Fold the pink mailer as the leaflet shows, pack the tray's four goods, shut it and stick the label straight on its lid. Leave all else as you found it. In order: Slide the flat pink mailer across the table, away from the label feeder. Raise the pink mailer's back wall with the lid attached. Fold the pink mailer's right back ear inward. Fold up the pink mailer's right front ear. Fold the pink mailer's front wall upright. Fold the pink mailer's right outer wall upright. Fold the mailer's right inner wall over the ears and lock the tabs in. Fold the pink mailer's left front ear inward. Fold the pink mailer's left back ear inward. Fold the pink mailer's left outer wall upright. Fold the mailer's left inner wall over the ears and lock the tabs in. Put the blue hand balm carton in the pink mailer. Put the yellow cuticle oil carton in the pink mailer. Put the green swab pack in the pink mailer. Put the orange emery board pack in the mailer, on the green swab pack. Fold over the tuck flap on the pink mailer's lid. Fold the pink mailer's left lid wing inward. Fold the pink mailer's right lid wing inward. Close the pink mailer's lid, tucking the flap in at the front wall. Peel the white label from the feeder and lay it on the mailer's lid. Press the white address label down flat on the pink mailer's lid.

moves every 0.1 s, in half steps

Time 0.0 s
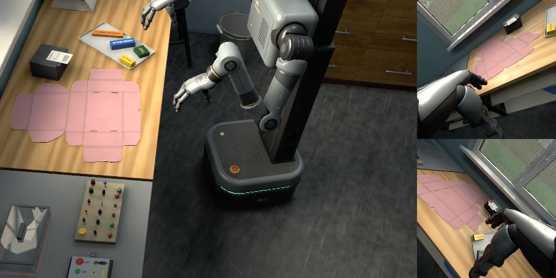C548 R487782640501600500403501475096t517487622i529606624m506607625r482607621e514761734 L522807563501600500597499525096t517513622i529394623m506393625r482393621e596831575

hold
R500496500 L500496500
R500486500e500486500 L500486500e500486500
R500472500e500470500 L500472500e503470501
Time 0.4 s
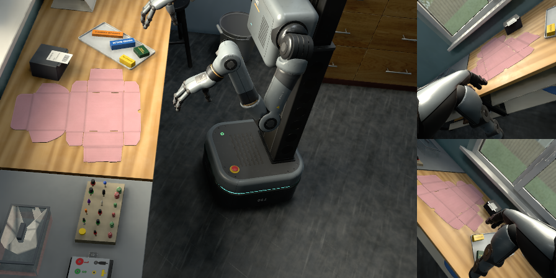C548 R487780639501600500403501475096t517487622i529606624m506607625r482607621e513760734 L522805563501600500597499525096t517513622i529394623m506393625r482393621e595829575

R500458500e500460500 L500460500e502460499
R503450501e499456498 L502450499e492456497
R500448500e499454498 L500448500e494454488
R500456500e499458498 L500454500e501456488
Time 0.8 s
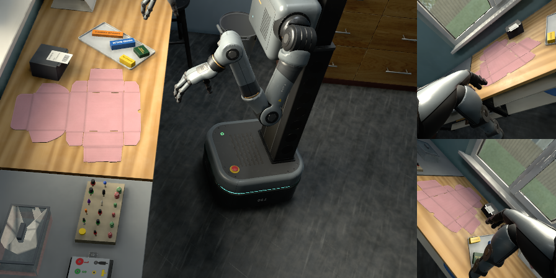C548 R487769639501600500403501475096t517487622i529606624m506607625r482607621e513750734 L522794563501600500597500525096t517513622i529394623m506393625r482393621e594820573

R500460500e500460500 L500460500e504458498
R500458500e500458500 L500458500e503458496
R500458500e500458500 L501458502e503458496
R500460500e500460500 L502460499e500460504
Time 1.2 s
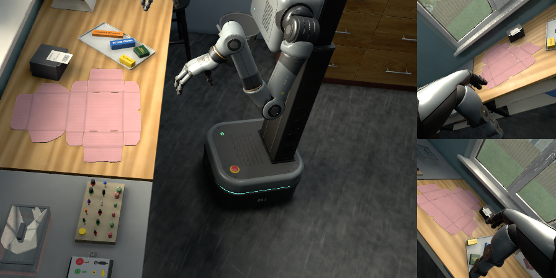C548 R487760639501600500403501475096t517487622i529606624m506607625r482607621e513741734 L522785563501600500597500525096t517513622i529394623m506393625r482393621e595810572

R500460500e500460500 L500460500e500460504
R501460502e501458502 L500460500e498460505
R501460502e501458502 L500458500e501460502
R500460500e500458500 L500460500e499460507
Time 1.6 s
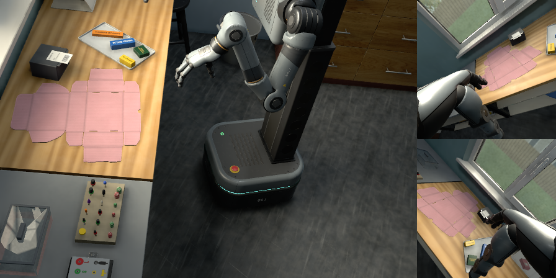C548 R487751640501600500403501475096t517487622i529606624m506607625r482607621e513732734 L522776563501600500597500525096t517513622i529394623m506393625r482393621e594802573

R502468499e501462502 L500468500e507464510
R500480500e501474502 L500482500e511474508
R500494500
hold
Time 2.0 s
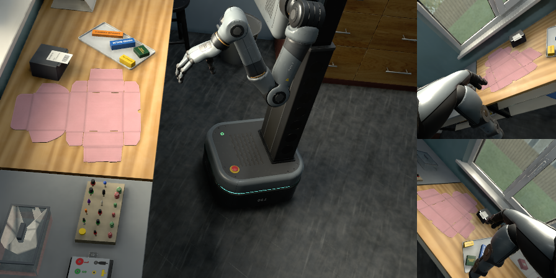C548 R487748640501600500403501475096t517487622i529606623m506607625r482607621e514727734 L523773563501600500597499525096t517513622i529394623m506393625r482393621e596796575

hold
L500498500
hold
B498500501
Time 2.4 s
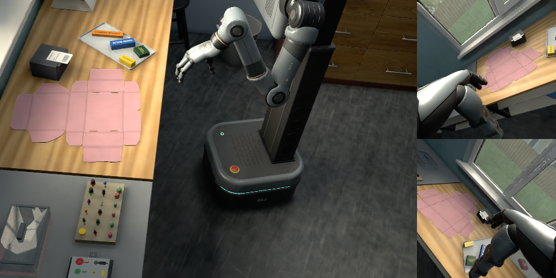C548 R487748639501600500403501475096t517487622i529606623m506607625r482607621e514727734 L522773563501600500597499525096t517513622i529394623m506393625r482393621e596796575

B491500506
B480500515
B469499525
B458499533
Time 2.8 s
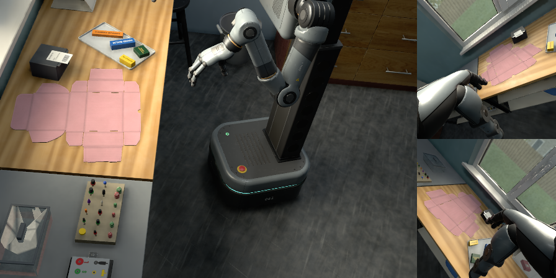C548 R497748636501600500405501470096t517487622i529606623m506607625r482607621e518727732 L536773561501600500595499530096t517513622i529394623m506393625r482393621e606796576

R511494499 L511496499 B449498538
B442498543
R503498501 B438497546
B436497547
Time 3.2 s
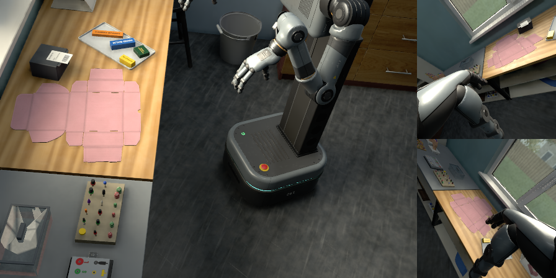C548 R526748628501600500410501457096t517487622i529606623m506607625r482607621e532727727 L575773560501600500590499543096t517513622i529394623m506393625r482393621e640796583

B435497547
B437497545
B441497542
B448498538
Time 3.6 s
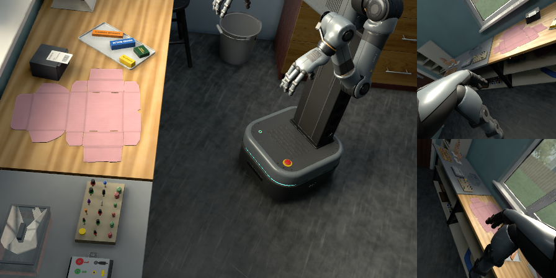C548 R556748625501600500417501445096t517487622i529606623m506607625r482607621e549727723 L614772564500600500584500555096t517513622i529394623m506393625r482393621e676796597

B456498531
B465499524
L495502498 B476499516
R494502501 B488499507
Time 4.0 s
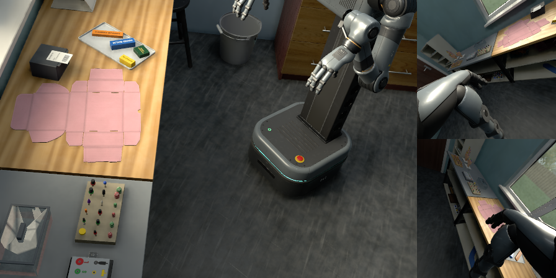C548 R572747625501600500420500440096t517487622i529606623m506607625r482607621e559727722 L633772568500600500580500560096t517513622i529394623m506393625r482393621e695796607

L493502499 B500500504
L492502497 B510500507
B520500515
B529500524
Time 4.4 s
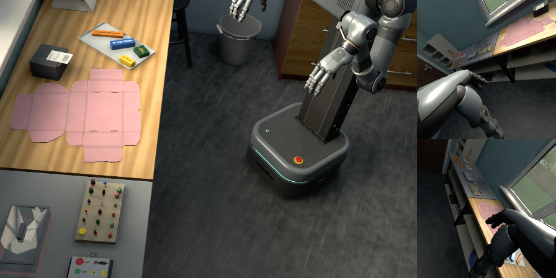C548 R568748620501600500422501438096t517487622i529606623m506607625r482607621e555727719 L631772564500600500579500562096t517513622i529394623m506393625r482393621e694796605

L500502496 B538501532
R499502494 B545501537
B552502540
B558502543
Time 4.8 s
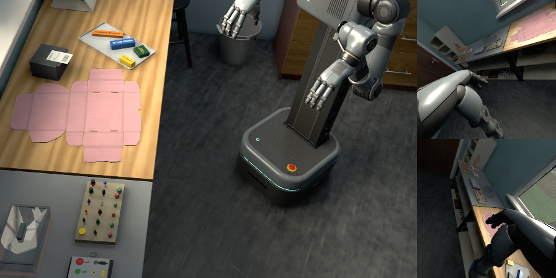C548 R560748594501600500429501430096t517487622i529606623m506607625r482607621e538727694 L629772546501600500571500570096t517513622i529394623m506393625r482393621e687796594

B563503546
B566503547
B568503549
B569504549
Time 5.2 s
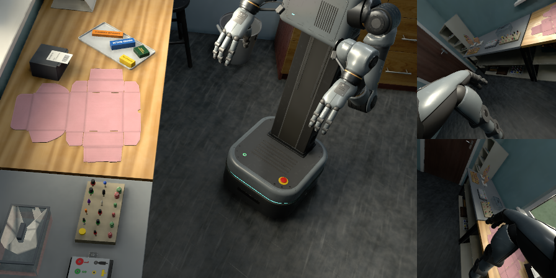C548 R552748559501600500439501420096t517487622i529606623m506607625r482607621e517727655 L627772520501600500561500579096t517513622i529394623m506393625r482393621e679796577

B569504549
B566503546
B562503541
B557503539
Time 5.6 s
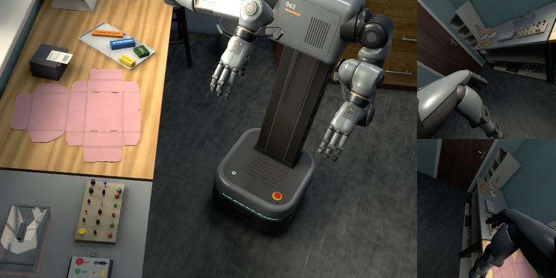C548 R550748522501600501451501413096t517487622i529606623m506607625r482607621e502727612 L629773495501600501549499587096t517513622i529394623m506393625r482393621e673796558

B551502535
B544502529
B536502525
B528501519
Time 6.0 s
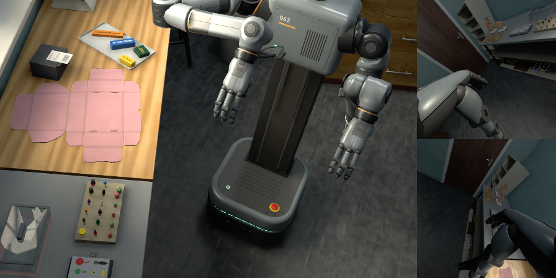C548 R552748499501600501460501409096t517487622i529606623m506607625r482607621e495727582 L633773480501600501541499591096t517513622i529394623m506393625r482393621e670796546

B519501510
B509501504
R499496507 B505501499
B511501492
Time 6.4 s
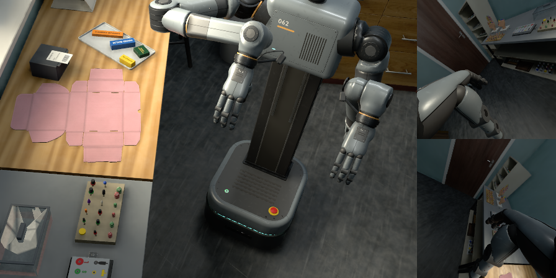C548 R551748496501600500460501408096t517487622i529606623m506607625r482607621e493727575 L633772477500600500540500592096t517513622i529394623m506393625r482393621e669796541

B522501483
B533500473
R492508488 L492506488 B542499464
B550499458
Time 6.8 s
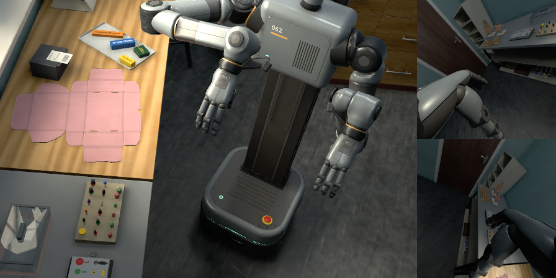C548 R536748486501600501454501411096t517487622i529606623m506607625r482607621e486727571 L617773461500600500547500588096t517513622i529394623m506393625r482393621e660796527

B557498454
L499498503 B562497450
B565497447
B566496448
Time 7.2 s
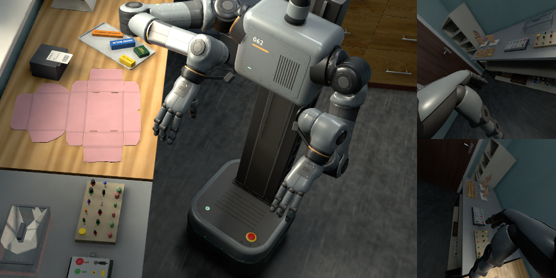C548 R508748475501600500442501419096t517487622i529606623m506607625r482607621e470727565 L584772439500600500558500581096t517513622i529394623m506393625r482393621e637796498

B567496448
R497500504 B565496450
B561496455
B555497459
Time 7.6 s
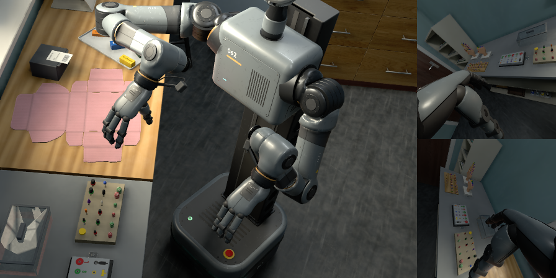C548 R477748468501600500430501428096t517487622i529606623m506607625r482607621e453727563 L547773420501600500570499571096t517513622i529394623m506393625r482393621e607796471

R504498503 B548497467
B540498473
B531498479
B521499487
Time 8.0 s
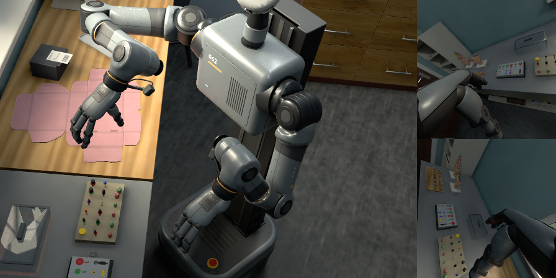C548 R459748465501600500425501434096t517487622i529606623m506607625r482607621e442727562 L525773412501600500576499565096t517513622i529394623m506393625r482393621e587796456

R505498502 L505498502 B510499495
B501499496
B493499487
B487499473
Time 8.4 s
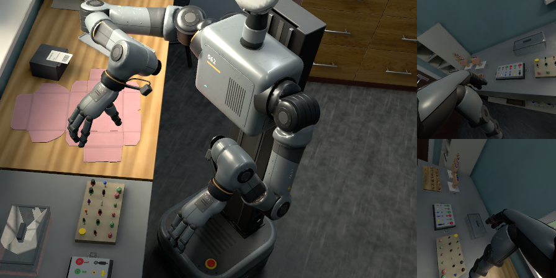C548 R459748467501600500423501436096t517487622i529606623m506607625r482607621e442727563 L523773413501600500577499564096t517513622i529394623m506393625r482393621e585796455

R500498504 L500498504 B482500457
R496498506 L496498506 B478500445
B474501437
R502498504 B471501430
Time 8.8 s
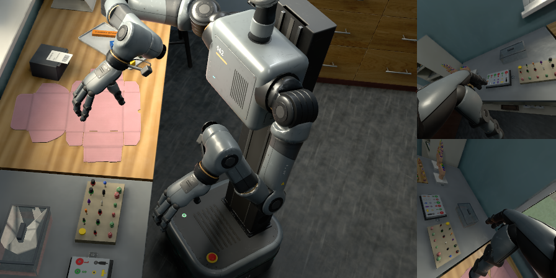C548 R457748491501600500414501448096t517487622i529606623m506607625r482607621e454727585 L513773428501600500586499551096t517513622i529394623m506393625r482393621e581796459

B468502422
B466502418
L501498502 B465503417
R501500502 B465503418
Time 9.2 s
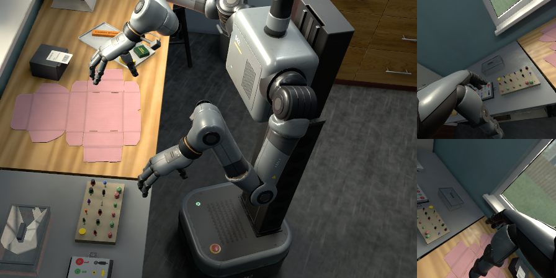C548 R462748526501600500405501470096t517487622i529606623m506607625r482607621e480727618 L502772452501600500595499530096t517513622i529394623m506393625r482393621e575796466

L500500500 B466503420
B468503427
B471502434
L501500497 B475502443
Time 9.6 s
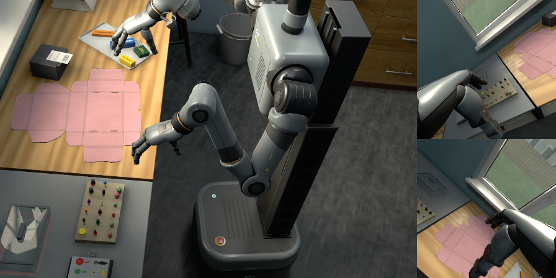C548 R474748556501600499401501490096t517487622i529606623m506607625r482607621e512727643 L497772475500600500600500510096t517513622i529394623m506393625r482393621e571796473

R498500496 B479502453
L498502496 B484501465
R498502496 B489501479
R497502495 L498502496 B495501492
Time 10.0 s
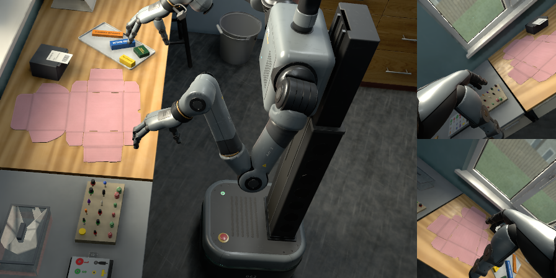C548 R482748568501600499400501500096t517487622i529606623m506607625r482607621e530727653 L497772485500600499600500500096t517513622i529394623m506393625r482393621e570796478

L500502496
hold
hold
hold
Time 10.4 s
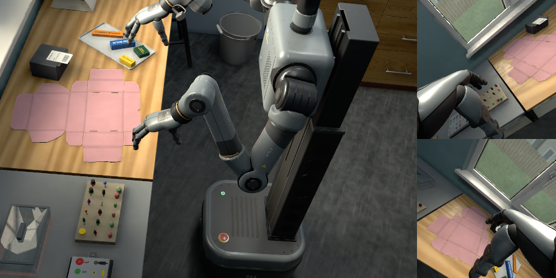C548 R481748567501600499400501499096t517487622i529606623m506607625r482607621e531727652 L497773485501600500600499500096t517513622i529394623m506393625r482393621e571796478

hold
hold
hold
B500500500
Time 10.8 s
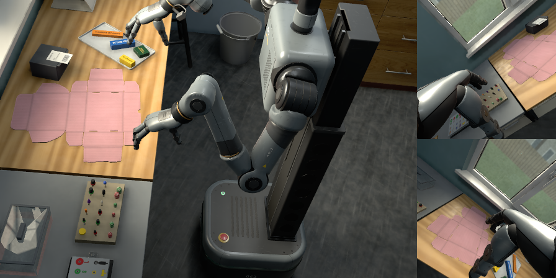C548 R481748567501600499400501499096t517487622i529606623m506607625r482607621e531727652 L497772485501600500600499500096t517513622i529394623m506393625r482393621e571796478

R496500500
R480504501497496499500e498516496
R455510505493492499500e500540496
R429522511491488500500e500560491
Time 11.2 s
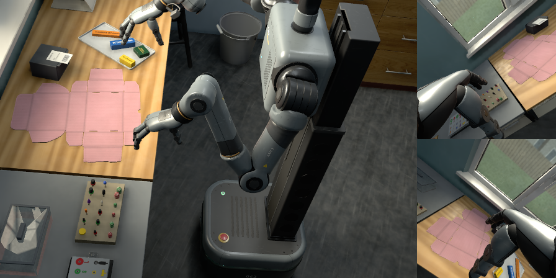C548 R475749568501600496400501495096t517487622i529606623m506607625r482607621e530731652 L497772484500600500600500500096t517513622i529394623m506393625r482393621e571796478

R406536527491488500500e502574486
R390558549492490502500e513594487
R386586576495492503500e523602484
R394618601498494501500e536608482
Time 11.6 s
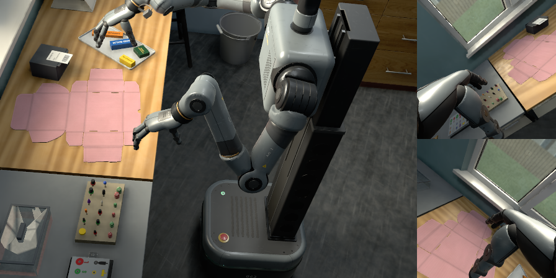C548 R451764580502600491401501488096t517487622i529606623m506607625r482607621e532749648 L497772484500600500600500500096t517513622i529394623m506393625r482393621e571796478

R412648623502498499500e546606481
R440668633507500496500e553598480
R470672632512502496500e555584481
R496660616512502494500e552568483
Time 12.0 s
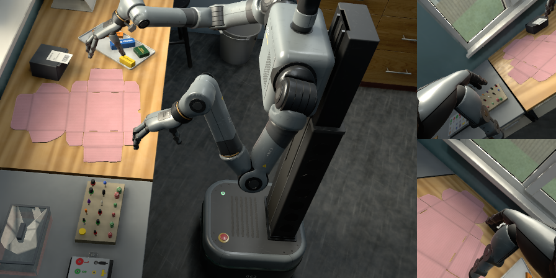C548 R440800608506600496401505488096t517487622i529606623m506607625r482607621e543770644 L497772485501600500600499500096t517513622i529394623m506393625r482393621e571796478

R512628590512500494500e542550486
R515582555509500495500e527532491
R508538525e513514495
hold
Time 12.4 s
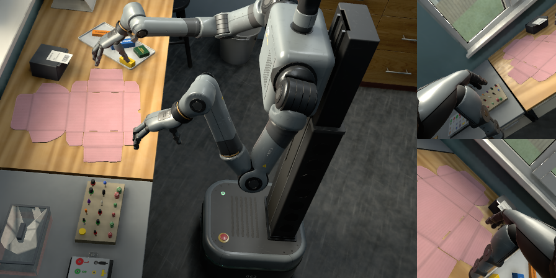C548 R443815618509600501401509488096t517487622i529606623m506607625r482607621e549777642 L497772485501600500600499500096t517513622i529394623m506393625r482393621e571796478

hold
R500498500
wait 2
R500500500 L498500501
L489502510
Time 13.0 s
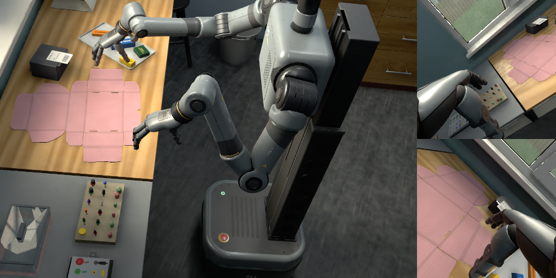C548 R443815618508600501401509488096t517487622i529606623m506607625r482607621e549777642 L497772485501600500600499500096t517513622i529394623m506393625r482393621e571796478

L469504531503504501500e483494493
L446508561504506500500e469488487
L425518587506508499500e457482486
L415530608508508498500e449476483
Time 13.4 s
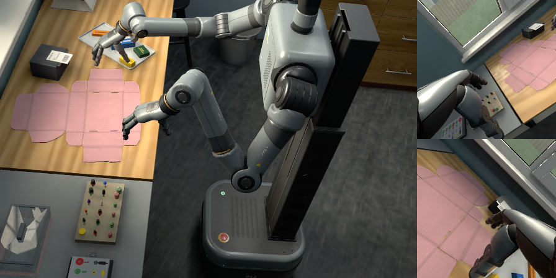C548 R443815618508600501401509488096t517487622i529606623m506607625r482607621e549777642 L486775497501600502600499496096t517513622i529394623m506393625r482393621e564793476

L414544622507506496500e443470480
L417562625504502496500e442462478
L425580614504496494500e442458478
L434594591501492493500e446456478
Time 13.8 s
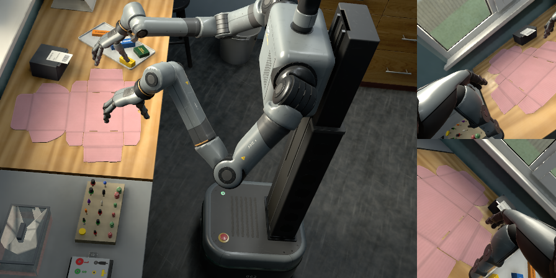C548 R443815618508600501401508488096t517487622i529606623m506607625r482607621e549777642 L469788523506600505600494495096t517513622i529394623m506393625r482393621e551785471

L442598558497488495500e451454478
L447596529496484497500e458456479
L454584503497482499500e466460481
L462564488496484500500e475468486
